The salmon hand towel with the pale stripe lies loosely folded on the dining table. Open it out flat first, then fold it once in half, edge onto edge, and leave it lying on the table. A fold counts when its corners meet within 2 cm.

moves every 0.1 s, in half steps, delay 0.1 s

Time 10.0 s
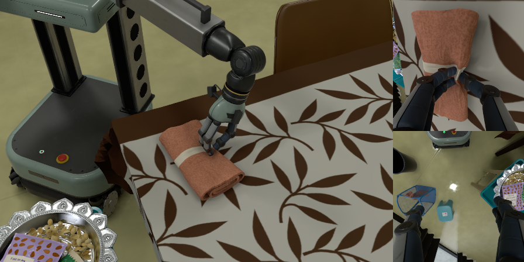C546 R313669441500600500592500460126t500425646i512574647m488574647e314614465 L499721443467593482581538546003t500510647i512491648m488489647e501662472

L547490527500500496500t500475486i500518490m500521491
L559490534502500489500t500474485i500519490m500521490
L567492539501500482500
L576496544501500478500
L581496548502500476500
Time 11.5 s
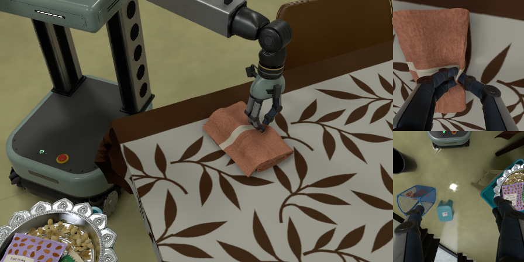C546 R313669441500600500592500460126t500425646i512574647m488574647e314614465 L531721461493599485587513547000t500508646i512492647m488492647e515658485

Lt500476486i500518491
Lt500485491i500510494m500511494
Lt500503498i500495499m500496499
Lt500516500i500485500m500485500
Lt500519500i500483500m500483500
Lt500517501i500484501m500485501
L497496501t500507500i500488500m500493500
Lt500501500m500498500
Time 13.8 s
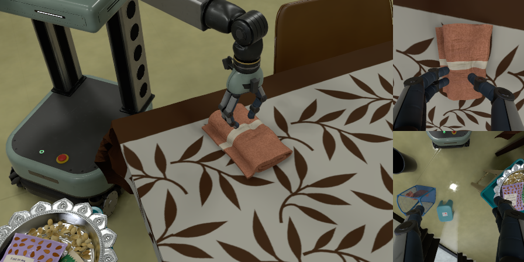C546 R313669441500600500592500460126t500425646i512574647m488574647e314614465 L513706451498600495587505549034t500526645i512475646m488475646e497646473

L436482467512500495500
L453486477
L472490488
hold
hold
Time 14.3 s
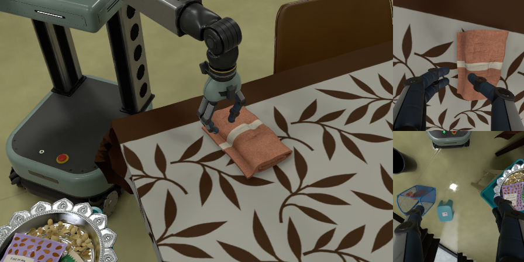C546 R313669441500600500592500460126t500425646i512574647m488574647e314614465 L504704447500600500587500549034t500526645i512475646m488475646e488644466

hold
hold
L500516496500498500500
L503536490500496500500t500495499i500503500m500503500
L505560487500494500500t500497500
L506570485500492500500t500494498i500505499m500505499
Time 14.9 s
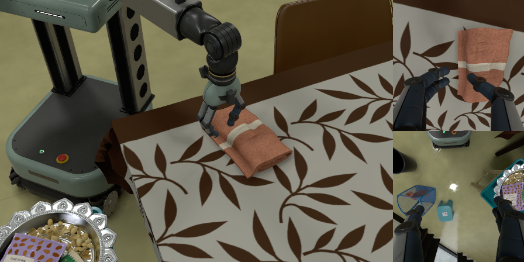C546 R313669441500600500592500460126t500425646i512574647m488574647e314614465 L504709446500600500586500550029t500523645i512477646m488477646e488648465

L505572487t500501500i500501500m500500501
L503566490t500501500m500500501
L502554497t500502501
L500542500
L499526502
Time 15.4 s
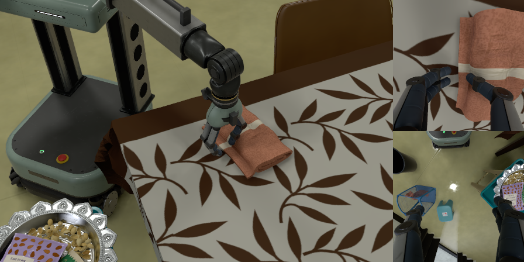C546 R313669441500600500592500460126t500425646i512574647m488574647e314614465 L506723444499600500585500553028t500523645i512478646m488478647e490659463

Lm500500499
L497506501
hold
Lt500502501
hold
Lt500497501i500504500m500504500
hold
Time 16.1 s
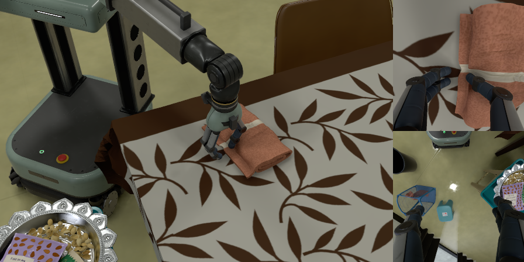C546 R313669441500600500592500460126t500425646i512574647m488574647e314614465 L505724444500600500585500553027t500522645i512479646m488478646e489661463

Lt500496500i500505500m500504500
Lt500495500i500505500m500504500
Lt500495500i500504500m500504500
Lt500495500i500505500m500504500
Lt500500499i500505500m500504500
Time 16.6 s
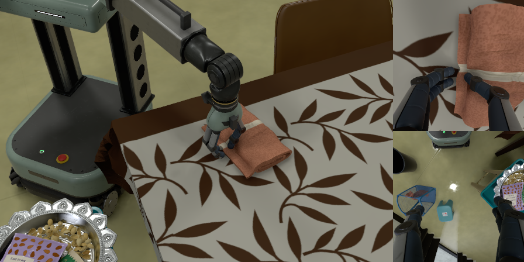C546 R313669441500600500592500460126t500425646i512574647m488574647e314614465 L506724444500600500585500553016t500518646i512486646m488485646e489661463

Lt500501499i500505500m500504500
Li500505500m500504500
L497502501500500500500i500505500m500504500
Lt500501500i500505500m500504500
Li500505500m500504500
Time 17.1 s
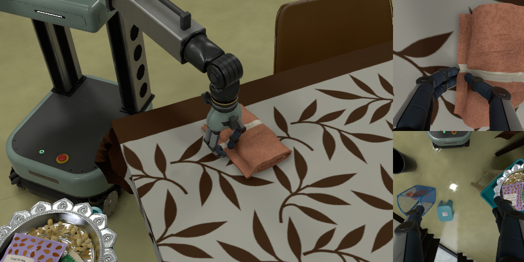C546 R313669441500600500592500460126t500425646i512574647m488574647e314614465 L506724444500600500585500553011t500520645i512493647m488490646e489661463

Lt500501501i500505500m500504500
Lt500502501i500505500m500504500
Li500505500m500505500
Lm500505500
Lm500505500
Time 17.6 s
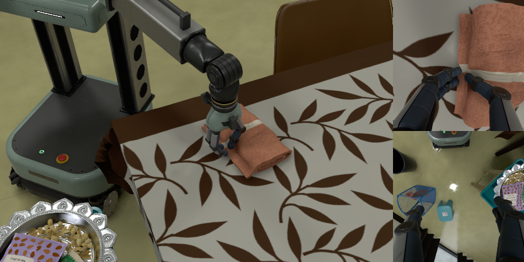C546 R313669441500600500592500460126t500425646i512574647m488574647e314614465 L505724444500600500585500553006t500520645i512499647m488496647e489661463

Lt500497499i500504498m500503499
Lt500488496i500511494m500508495
Lt500479492i500516491m500514492
Lt500478491i500517491m500514492
Li500511493m500511494
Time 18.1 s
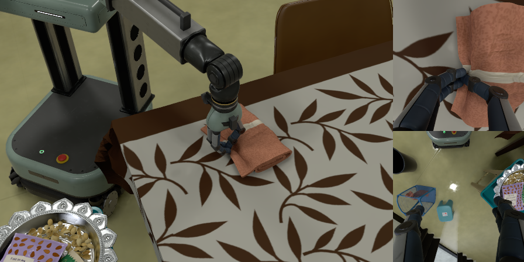C546 R313669441500600500592500460126t500425646i512574647m488574647e314614465 L505724444500600500585500553000t500510642i512507643m488504643e489661463

Li500510494m500510495
Lt500487494
hold
Lm500510494
Lt500487493
hold
L498494499i500509494
L498482499t500494497i500500498m500501498
L500468500t500506502i500488501m500484503
L499456502t500516503i500475503m500477503
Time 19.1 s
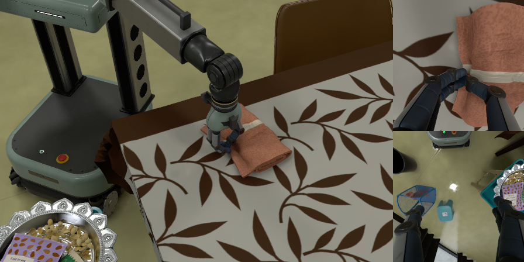C546 R313669441500600500592500460126t500425646i512574647m488574647e314614465 L505723444500600500585500553000t500509642i512504643m488501643e489659463

L499450502t500517504i500478503
L497450501i500479503m500482502
L497456501t500505501i500487501
L498470499
L500484500
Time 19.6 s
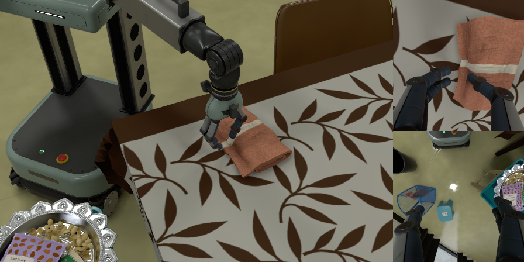C546 R313669441500600500592500460126t500425646i512574647m488574647e314614465 L505714444500600500585500553032t500526646i512477646m488477647e489652463

Li500499500
L499496502
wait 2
L500514500t500497500i500501500m500502500
L501530498t500493498i500505499m500505499
L504546498t500497499i500502499m500503499
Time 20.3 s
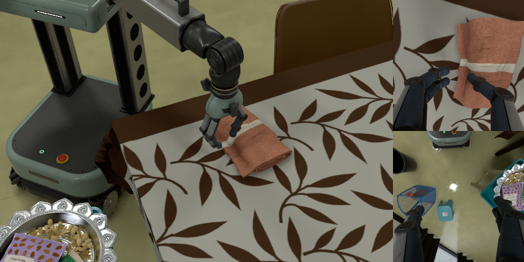C546 R313669441500600500592500460126t500425646i512574647m488574647e314614465 L506715444500600500585500553029t500523645i512477646m488478647e489653463

L505550496t500501500i500501500m500501500
L504546498t500502501m500499501
L503540499
L503524499m500499500
hold
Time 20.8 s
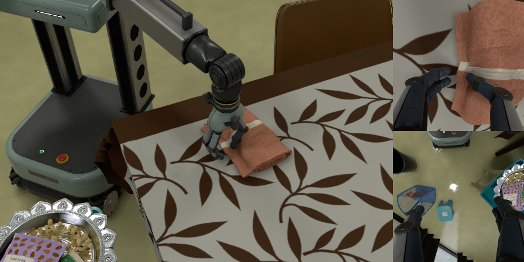C546 R313669441500600500592500460126t500425646i512574647m488574647e314614465 L507724443500600500585500553028t500522645i512478646m488478647e490661462

L500506500
Lt500502501
hold
L498506499
Lt500497501i500504500m500505500
hold
Lt500497500i500504500m500505500
Lt500496500i500504500m500505500
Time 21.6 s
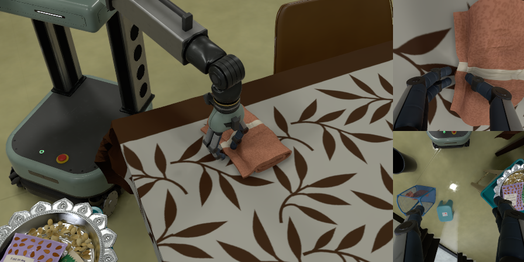C546 R313669441500600500592500460126t500425646i512574647m488574647e314614465 L507724443501600500585499553022t500520645i512481646m488481647e490661462

Lt500496500i500504500m500505500
Li500504500m500505500
Lt500501500i500504500m500505500
Lt500502500i500504500m500506500
Li500504500m500506499
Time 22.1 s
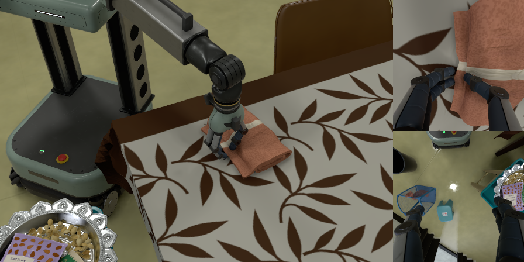C546 R313669441500600500592500460126t500425646i512574647m488574647e314614465 L507724443501600500585499553016t500519645i512486646m488486647e490661462

Li500504500m500506499
Li500505500m500506499
Li500505500
Li500505500m500506500
Li500505500
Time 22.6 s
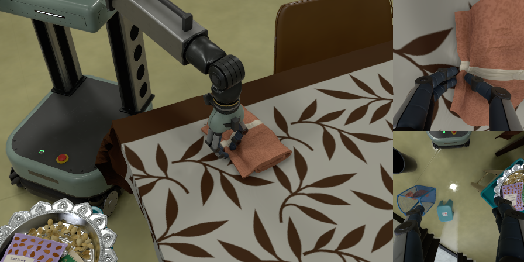C546 R313669441500600500592500460126t500425646i512574647m488574647e314614465 L507724443500600500585500553012t500520645i512492647m488490647e490661462

Lt500501500i500505500m500501499
Li500505500
Li500501500m500503499
Lt500492498i500506497m500510497
Lt500483494i500512493m500516494
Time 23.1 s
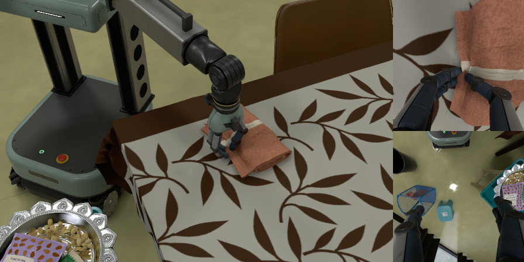C546 R313669441500600500592500460126t500425646i512574647m488574647e314614465 L507724443500600500585500553010t500520645i512496647m488491647e490661462

Lt500478491i500516491m500519491
Lt500481491i500514492
Lt500482492m500513493
hold
hold
Li500515492
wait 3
L506484506496500507500
L514466513493500512500
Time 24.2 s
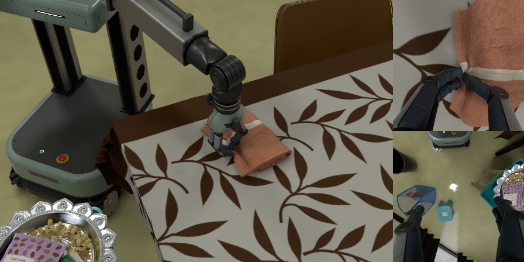C546 R313669441500600500592500460126t500425646i512574647m488574647e314614465 L507725443500600500585500553000t500514643i512499645m488500644e491661462

L526448520489500519500
L536440526486500520500
L551442535484500516500
L566448546480502511500t500483492
L580458554478502506500
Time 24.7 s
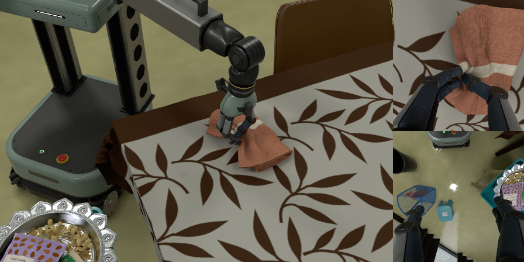C546 R313669441500600500592500460126t500425646i512574647m488574647e314614465 L514715448489599492584514552000t500514643i512499645m488500644e504653472

L590470560479502500500
L595486563483502490500
L597498564491500481500
L596508566495500474500
L596514566497500470500
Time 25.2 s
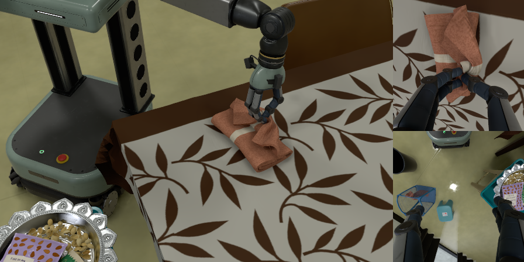C546 R313669441500600500592500460126t500425646i512574647m488574647e314614465 L533711460493598480586517549000t500514643i512499645m488500644e518651488

L592518561499500469500
L583520556503498472500
L576522549511494469500
L569524545516492468500
L564526542520492465500
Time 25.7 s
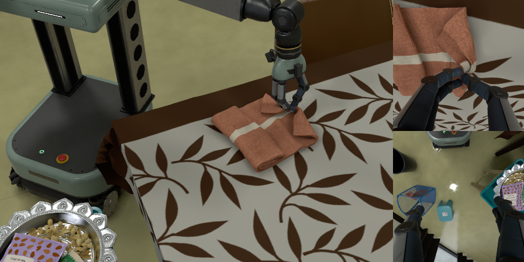C546 R313669441500600500592500460126t500425646i512574647m488574647e314614465 L552716471513597482586497550000t500513643i512499645m488500644e522656496

L560526540519492467500t500483492
L550524534517492471500
L540518526513492478500
L523510516509496484500
hold
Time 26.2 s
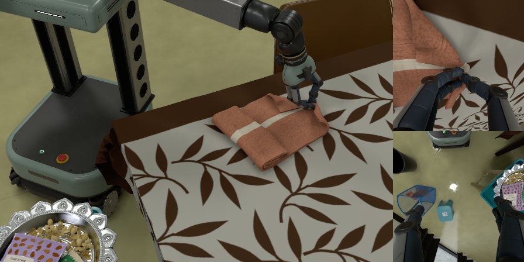C546 R313669441500600500592500460126t500425646i512574647m488574647e314614465 L564721479533594495581474553000t500513643i512500645m488500644e522662495

hold
hold
hold
hold
hold
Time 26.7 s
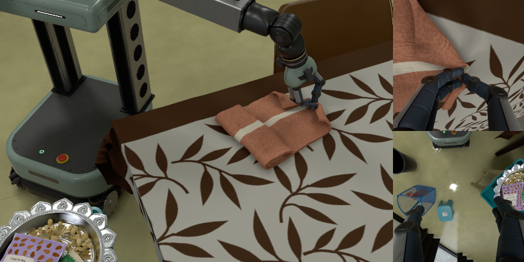C546 R313669441500600500592500460126t500425646i512574647m488574647e314614465 L564722479536593496580472553000t500513643i512500645m488500644e521662495

hold
Lt500485493i500512493m500509495
Lt500496498i500497498m500496499
Lt500508501i500482501m500481502
Lt500513502i500478501m500480502
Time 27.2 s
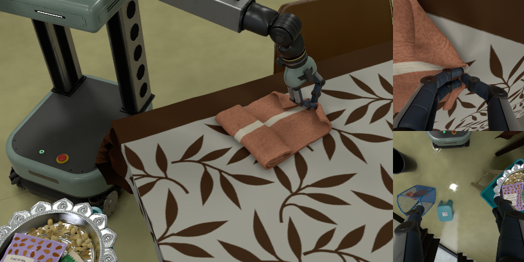C546 R313669441500600500592500460126t500425646i512574647m488574647e314614465 L564722479536593496580472553001t500513643i512495644m488495644e521662495

Lt500515503i500477502m500477502
Lt500508502i500487501m500487501
Li500495501
Li500498500
Li500498501
hold
Li500497501
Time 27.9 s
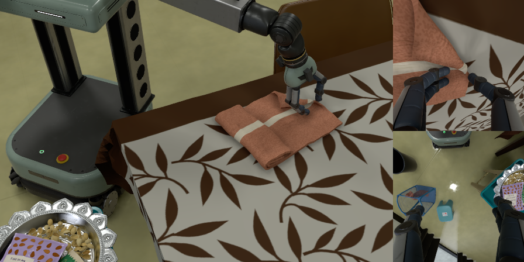C546 R313669441500600500592500460126t500425646i512574647m488574647e314614465 L564722479536593496580472553034t500527646i512476646m488475646e521662495

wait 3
L500488500i500497501
L500470500i500496501
L495452497
L485438494499500502500i500500499
L467436481500500507500
L441444466501500514500i500502500
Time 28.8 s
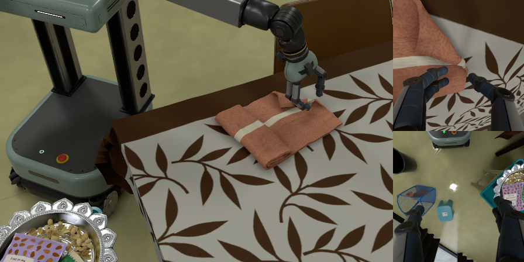C546 R313669441500600500592500460126t500425646i512574647m488574647e314614465 L563714479535594496580472553036t500527646i512473647m488475646e520655494

L418452450501500522500i500501500
L404458442502500524500
L398460436503500527500
L397462438503500527500
L403466441503500527500
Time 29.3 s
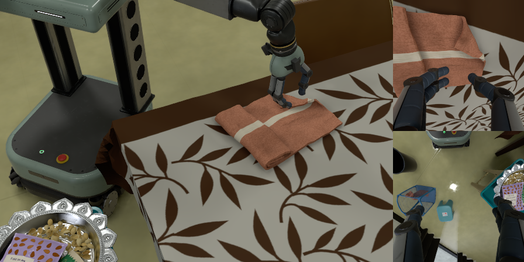C546 R313669441500600500592500460126t500425646i512574647m488574647e314614465 L546706468520598497583484553035t500527646i512475647m488475646e513645484

L415468448503500523500
L430474457501500519500
L448480467501500514500
L465486480
hold
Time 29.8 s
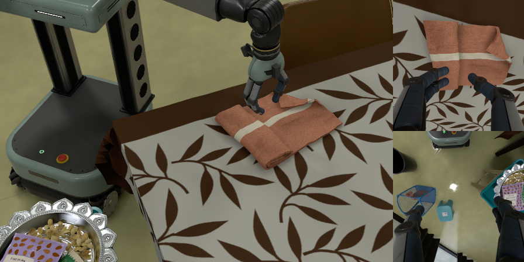C546 R313669441500600500592500460126t500425646i512574647m488574647e314614465 L530701459506600499585495553035t500527646i512475647m488474646e507641475

L490494497
hold
hold
hold
L506506513499490502500
L517514526499480502500
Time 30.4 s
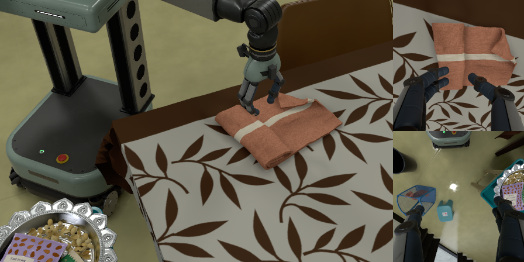C546 R313669441500600500592500460126t500425646i512574647m488574647e314614465 L529700458505600499585496553035t500527646i512475647m488474646e507640475

L529526542499468502500
L535530551499460502500
L538536557499454502500
L539536560499452502500
L540538563500452500500
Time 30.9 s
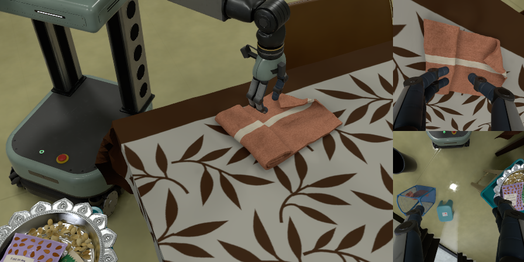C546 R313669441500600500592500460126t500425646i512574647m488574647e314614465 L535706467504600499569498572035t500527646i512475647m488474646e514646484

L540536563500452500500
L539538560500452500500
L537538556498454499500
L528540544498466499500
L518544529500478500500
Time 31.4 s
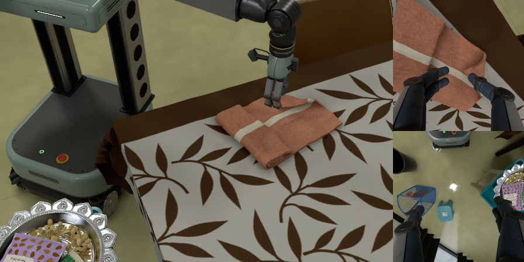C546 R313669441500600500592500460126t500425646i512574647m488574647e314614465 L544715479504600500541499591035t500527646i512475647m488474646e521653494

L509544517500488500500
L503540506
L501526503
hold
L497502501
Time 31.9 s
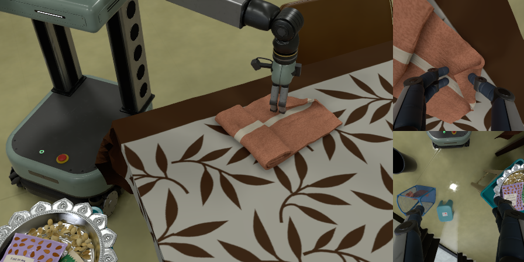C546 R313669441500600500592500460126t500425646i512574647m488574647e314614465 L546723482503600500534499594035t500527646i512475647m488474646e522660495

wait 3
L498500499
L500502500
hold
hold
Lt500495500i500505500m500504500
hold
Lt500495500i500505500m500504500
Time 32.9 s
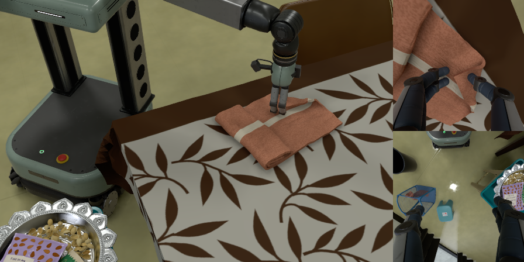C546 R313669441500600500592500460126t500425646i512574647m488574647e314614465 L546723482504600500534499594030t500524646i512477647m488477646e522660495

L498502499t500494500i500505500m500504500
Li500505500m500504500
Lt500494500i500505500m500504500
Lt500499499i500505500m500504500
L497502498i500505500m500504500
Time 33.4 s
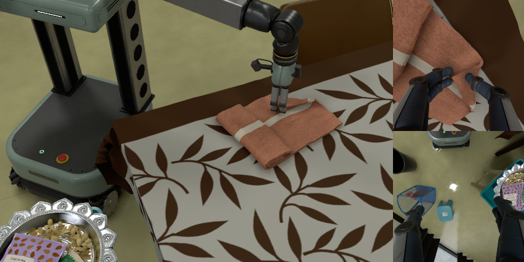C546 R313669441500600500592500460126t500425646i512574647m488574647e314614465 L546723482504600500534499594021t500521646i512484647m488483646e522660495

Li500506499m500504500
Li500506500m500504500
Lt500500501i500506500m500505500
Li500505500m500505500
Li500506499m500505500
Lt500500499i500506499m500505500
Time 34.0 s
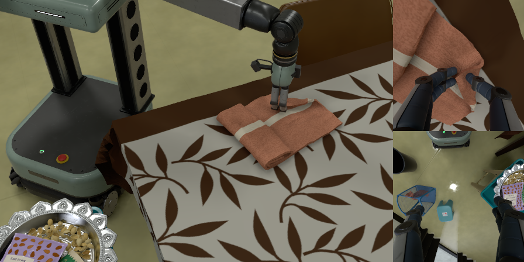C546 R313669441500600500592500460126t500425646i512574647m488574647e314614465 L546723482504600500534499594016t500522646i512491647m488489647e522660495

Li500506499m500505500
Li500505500m500505500
Li500505500m500505500
Lt500501501i500505500m500506500
Lm500506500
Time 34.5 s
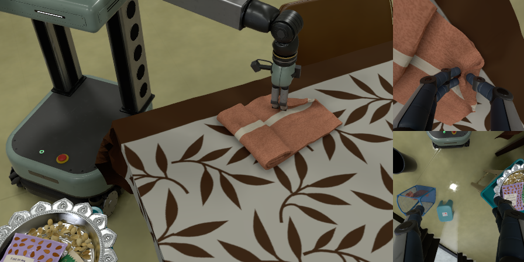C546 R313669441500600500592500460126t500425646i512574647m488574647e314614465 L546723482504600500534499594010t500523645i512497647m488495647e522660495

Lt500492498i500507497m500507497
Lt500482494i500514493m500513493
Lt500475490i500518490m500517490
hold
hold
Li500516491
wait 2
L503484511493500505500
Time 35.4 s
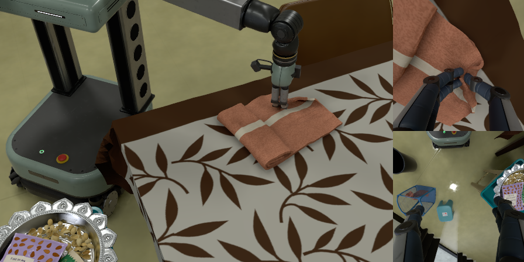C546 R313669441500600500592500460126t500425646i512574647m488574647e314614465 L546724482504600500534499594000t500518644i512501646m488501645e522660495

L507468523485500510500
L513458538476500514500
L516456544470500515500t500480491
L516468551465502516500
L519482555463502515500
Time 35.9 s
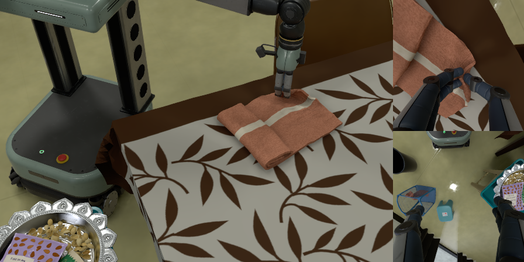C546 R313669441500600500592500460126t500425646i512574647m488574647e314614465 L548717488495599484533517593000t500517644i512501646m488501645e528656509

L519498558472500512500
L519512555485500505500
L515522546500500500500
L511524537509500496500
L507516523
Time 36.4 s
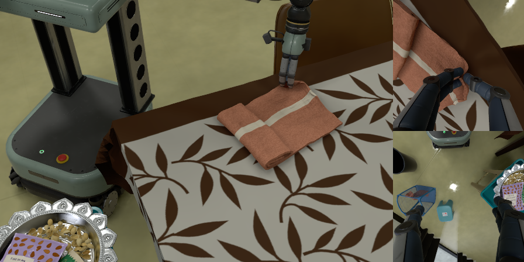C546 R313669441500600500592500460126t500425646i512574647m488574647e314614465 L552720498490596475533527590000t500517644i512501646m488501645e534659523

L503506511506500497500
L500500504
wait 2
Lt500483492i500513492m500511493
Lt500493497i500498498m500497498
Lt500505501i500480501m500483501
